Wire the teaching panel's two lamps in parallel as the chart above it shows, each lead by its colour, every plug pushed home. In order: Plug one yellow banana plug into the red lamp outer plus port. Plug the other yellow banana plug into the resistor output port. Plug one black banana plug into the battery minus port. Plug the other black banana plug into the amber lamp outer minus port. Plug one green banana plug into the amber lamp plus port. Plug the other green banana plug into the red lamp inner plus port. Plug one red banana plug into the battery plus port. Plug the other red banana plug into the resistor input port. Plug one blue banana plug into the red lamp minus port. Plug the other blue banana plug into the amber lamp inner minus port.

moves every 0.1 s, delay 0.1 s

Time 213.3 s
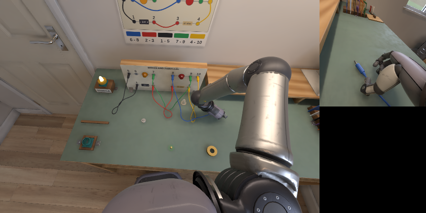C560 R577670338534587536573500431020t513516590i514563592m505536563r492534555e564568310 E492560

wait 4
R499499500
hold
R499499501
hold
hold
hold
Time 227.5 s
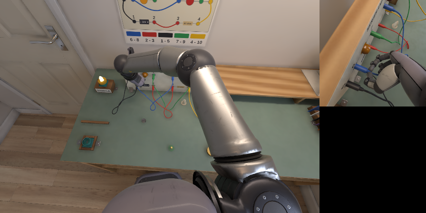C560 R468641370458575551580557481000t515529591i518543592m505537553r492536547e521564312 E492560

Rt500499499i498504498m500499506r500499504
Rt500495500i498511500m500499507r500498507
Rt500494500i498512501m500500504r500498506
Rm500500504r500499504
Ri499503500
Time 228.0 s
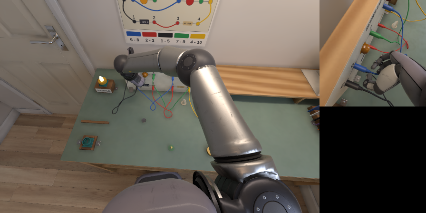C560 R468641370458575551580557481009t515524591i514555592m505537560r492533555e521564313 E492560

hold
hold
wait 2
R501497497
R502494496
R505487492
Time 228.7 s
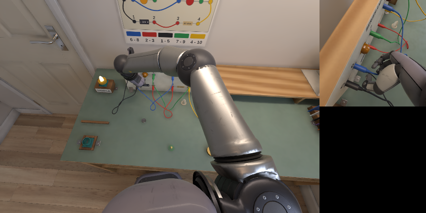C560 R468641370458575551580557481010t515523591i514555592m506536562r492534555e522564313 E492560

R508480488
R509469482
R510461477
R507453470
R505450465
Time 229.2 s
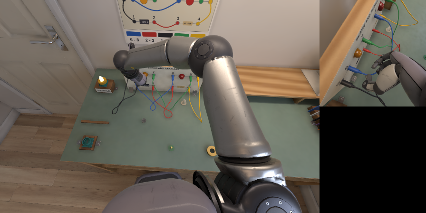C560 R471629363458575551580558482010t515523591i514555592m506536562r492534555e528553311 E492560

R501451463
R500457465
R498467472
R499477479
R499486488
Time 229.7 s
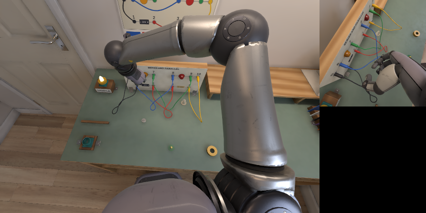C560 R472613351458575551580558482010t515523591i514555592m506536562r492534555e534541307 E492560

hold
hold
hold
hold
hold
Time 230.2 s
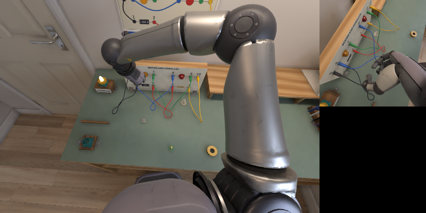C560 R472611350458575551580557481010t515523591i514555592m506536562r492534555e534540306 E492560

hold
R499500500
hold
hold
hold
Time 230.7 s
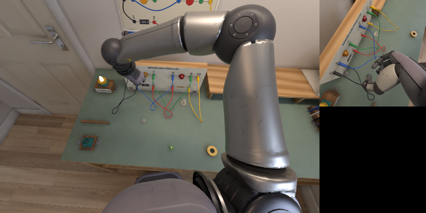C560 R471612350458575551580557481010t515523591i514555592m506536562r492534555e534540306 E492560

done
